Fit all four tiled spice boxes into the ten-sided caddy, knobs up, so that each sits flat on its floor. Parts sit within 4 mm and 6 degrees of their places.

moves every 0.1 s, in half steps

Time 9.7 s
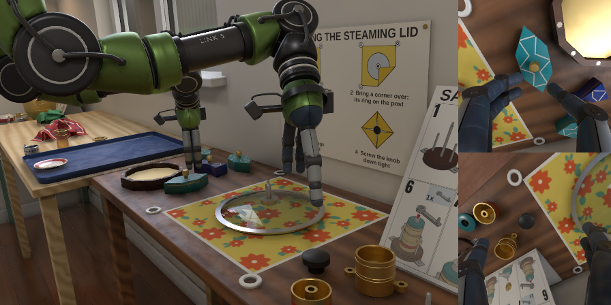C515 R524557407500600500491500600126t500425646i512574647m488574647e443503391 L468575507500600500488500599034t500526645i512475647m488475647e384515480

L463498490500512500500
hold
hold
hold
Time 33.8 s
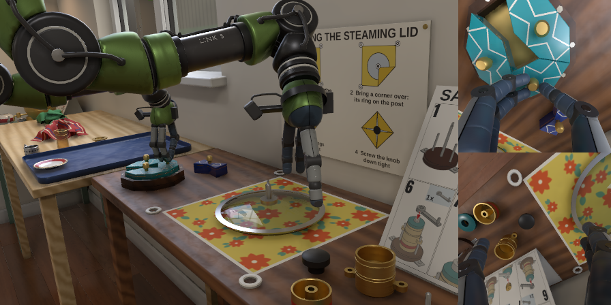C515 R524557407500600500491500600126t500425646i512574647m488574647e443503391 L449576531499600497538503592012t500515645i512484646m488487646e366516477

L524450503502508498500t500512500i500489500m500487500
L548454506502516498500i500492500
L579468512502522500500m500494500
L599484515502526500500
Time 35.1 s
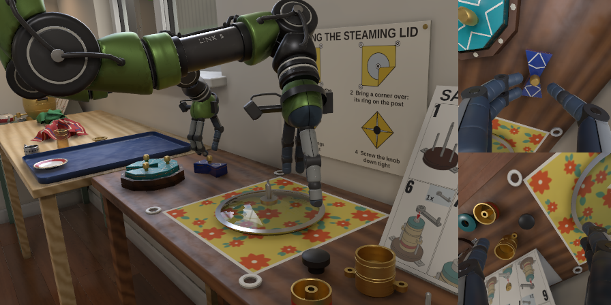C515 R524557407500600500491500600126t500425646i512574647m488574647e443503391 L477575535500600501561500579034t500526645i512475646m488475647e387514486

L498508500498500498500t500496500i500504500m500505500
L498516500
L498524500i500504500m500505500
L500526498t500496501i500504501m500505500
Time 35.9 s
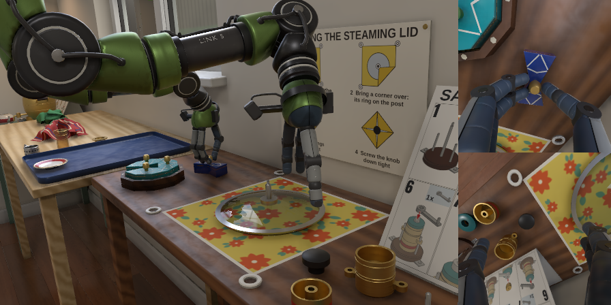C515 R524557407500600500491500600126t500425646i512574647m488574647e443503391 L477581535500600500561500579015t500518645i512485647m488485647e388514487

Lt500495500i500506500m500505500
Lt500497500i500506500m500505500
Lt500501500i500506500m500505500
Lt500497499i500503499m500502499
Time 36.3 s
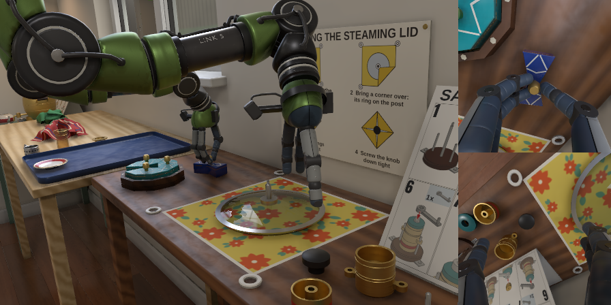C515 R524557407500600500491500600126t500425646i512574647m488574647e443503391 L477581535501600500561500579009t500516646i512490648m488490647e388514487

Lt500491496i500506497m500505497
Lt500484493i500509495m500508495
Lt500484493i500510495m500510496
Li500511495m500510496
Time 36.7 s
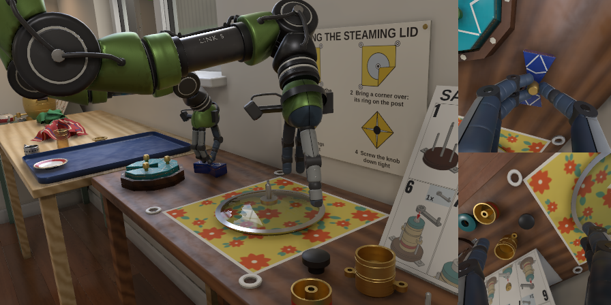C515 R524557407500600500491500600126t500425646i512574647m488574647e443503391 L477581535500600500561500579006t500513644i512490647m488490646e388514487

L498494500t500487495
L498490500
L498480500
L498466498
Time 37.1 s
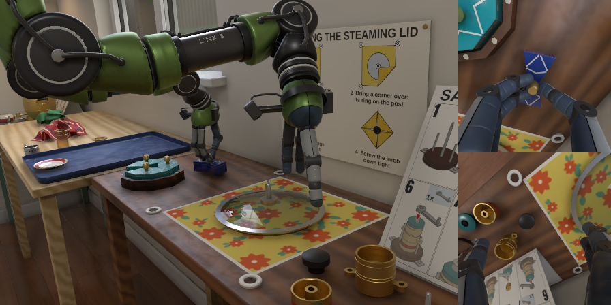C515 R524557407500600500491500600126t500425646i512574647m488574647e443503391 L477579536501600500561500579005t500513644i512490647m488490646e387514487

L495444497500498500500
L489426496500494500500
L473424494498482500500
L458436493498470502500
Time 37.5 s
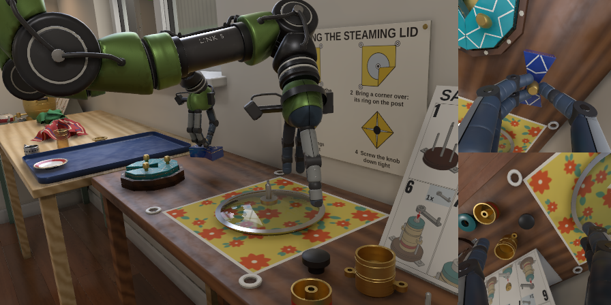C515 R524557407500600500491500600126t500425646i512574647m488574647e443503391 L475568535501600500556500583005t500513644i512490647m488490646e385514486

L443452490498460502500
L433466488498458502500
L427478487498456502500
L425488486498456502500
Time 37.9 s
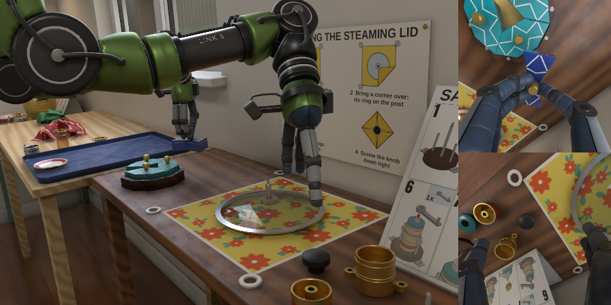C515 R524557407500600500491500600126t500425646i512574647m488574647e443503391 L463562533501600498533501594005t500513644i512490647m488490646e379515483

L423494486497456504500
L423496486498458502500
L423498486498458502500
L421500486498458502500
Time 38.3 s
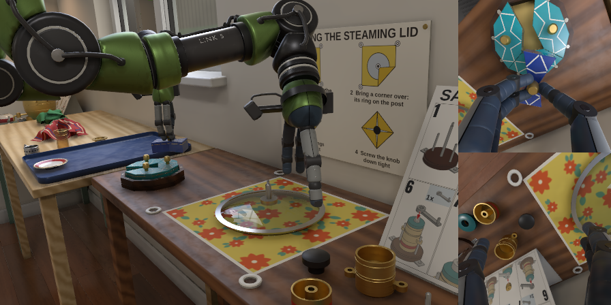C515 R524557407500600500491500600126t500425646i512574647m488574647e443503391 L450562531501600497507503600005t500513644i512490647m488490646e371516479

L422504484496456501500
L423506486496456501500
L427512487498460502500
L431518488498464502500
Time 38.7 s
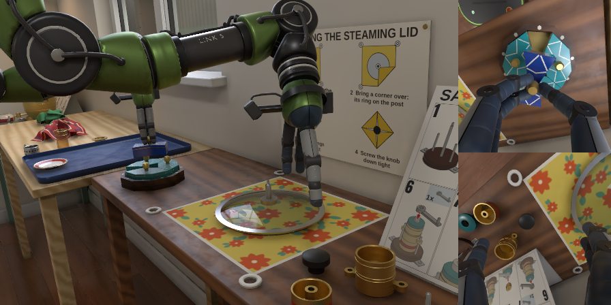C515 R524557407500600500491500600126t500425646i512574647m488574647e443503391 L437564528502600495482505598005t500513644i512490647m488490646e363515475

L445528489
L463534492500488500500
L480526496500496500500
L490514498
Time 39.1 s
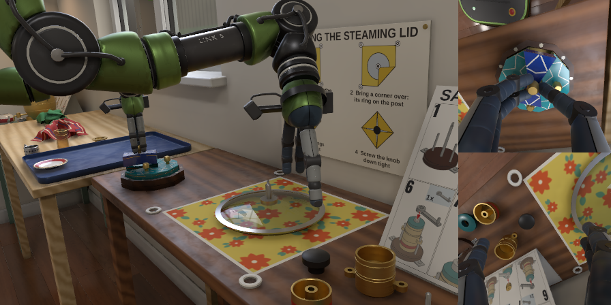C515 R524557407500600500491500600126t500425646i512574647m488574647e443503391 L431569527502600495474505596005t500513644i512490647m488490646e358515472

Lt500488495i500512494
L498500498
hold
hold
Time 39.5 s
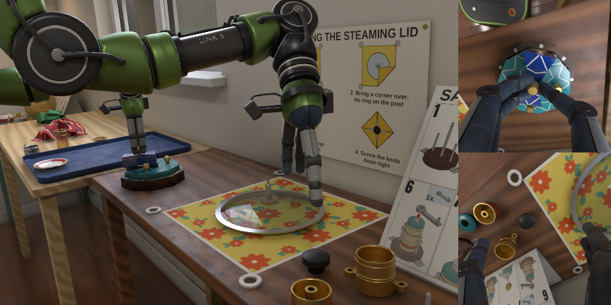C515 R524557407500600500491500600126t500425646i512574647m488574647e443503391 L431569527502600495474506596005t500513644i512490646m488490646e358515472

L498502502502496500500
L497506504504494501500
L499508504
L500510502
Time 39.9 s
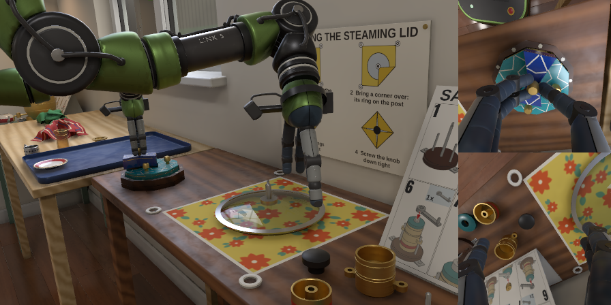C515 R524557407500600500491500600126t500425646i512574647m488574647e443503391 L431570528502600496472504596005t500513644i512490646m488490646e358515473

L498510500
L498512500
L498510500
L498510500
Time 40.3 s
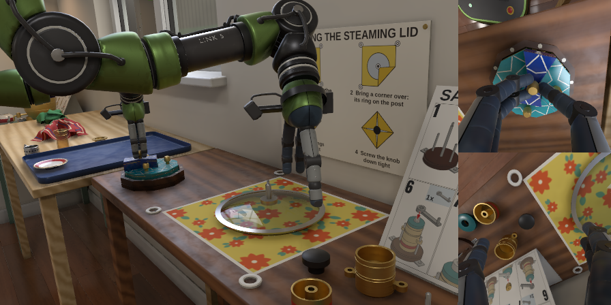C515 R524557407500600500491500600126t500425646i512574647m488574647e443503391 L431573528502600497472504596005t500513644i512490646m488490646e358515473

L498510498
L498512498
L498512500
L498510500
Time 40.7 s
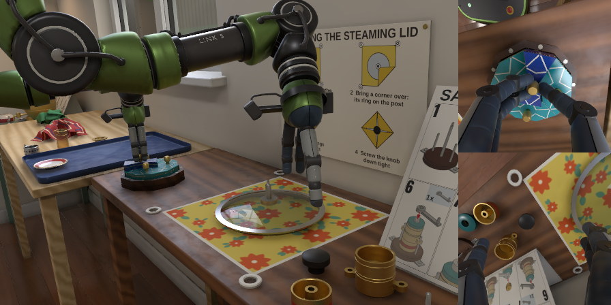C515 R524557407500600500491500600126t500425646i512574647m488574647e443503391 L431575528501600496472504596005t500513644i512490646m488490646e358515473

L498510500
L498510500
L498512500
L498510500
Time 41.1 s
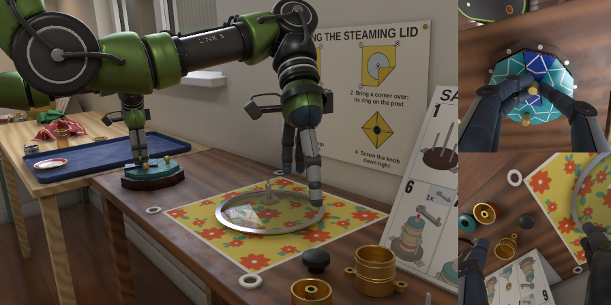C515 R524557407500600500491500600126t500425646i512574647m488574647e443503391 L431577528502600496472504596005t500513644i512490646m488490646e358515473

L498510498
L498510498
hold
hold
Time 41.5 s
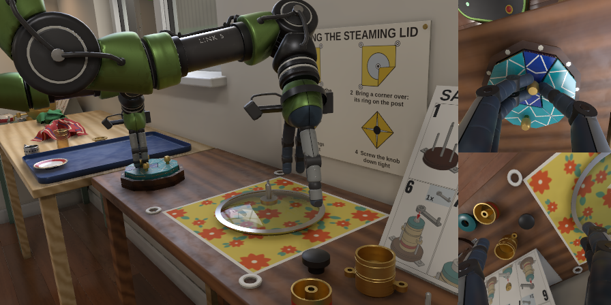C515 R524557407500600500491500600126t500425646i512574647m488574647e443503391 L431579528502600497472504596005t500513644i512490646m488490646e358515473

hold
L498498500t500491497i500509496m500508497
L498496500500498500500t500497499i500503499m500503499
L498494500t500501500i500499500m500499500
L500490500t500502500i500498500m500498500
L500472500t500503500i500497500m500497500
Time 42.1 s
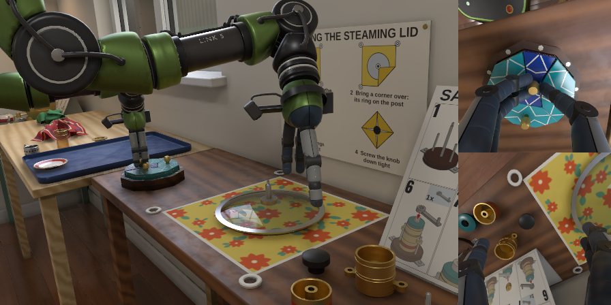C515 R524557407500600500491500600126t500425646i512574647m488574647e443503391 L431578528502600497471504596009t500515645i512488647m488489646e358515473

L500450500t500504500i500496500m500496500
L508422500502500500500t500513500i500486500m500486500
L518404502504500501500t500515500i500483500m500483500
L532396505
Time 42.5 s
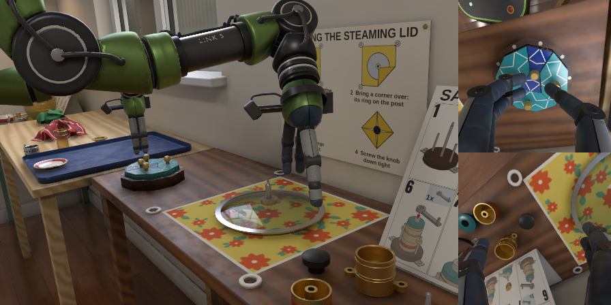C515 R524557406500600500491500600126t500425646i512574647m488574647e443503391 L432566528502600498471503596031t500526645i512477647m488478646e359515473

L542402507504500503500t500506500
L542422507504500503500
L536442505
L520466502
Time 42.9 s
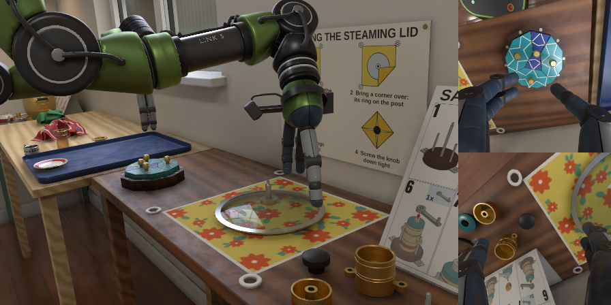C515 R524557407500600500491500600126t500425646i512574647m488574647e443503391 L439552529500600500471500596044t500531645i512470647m488470646e367516478

L508482502
L500494500
hold
hold
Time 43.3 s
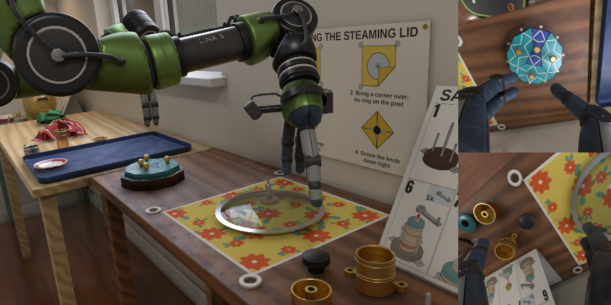C515 R524557407500600500491500600126t500425646i512574647m488574647e443503391 L441550529500600500471500596044t500531645i512470647m488470646e369516478

hold
hold
hold
hold
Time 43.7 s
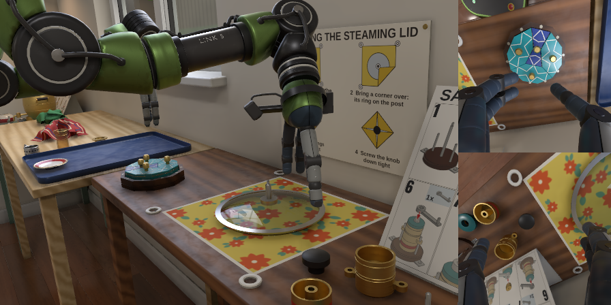C515 R524557407500600500491500600126t500425646i512574647m488574647e443503391 L441550529500600500471500596044t500531645i512470647m488470646e369516478

hold
hold
hold
hold
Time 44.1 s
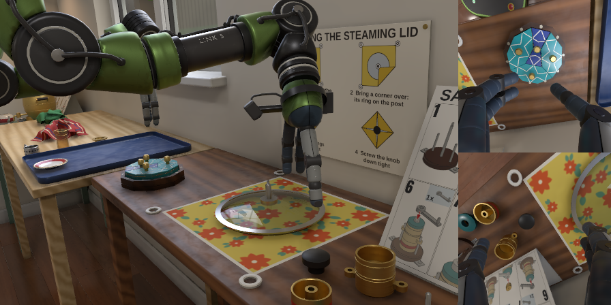C515 R524557407500600500491500600126t500425646i512574647m488574647e443503391 L441550529500600500471500596044t500531645i512470647m488470646e369516478

done
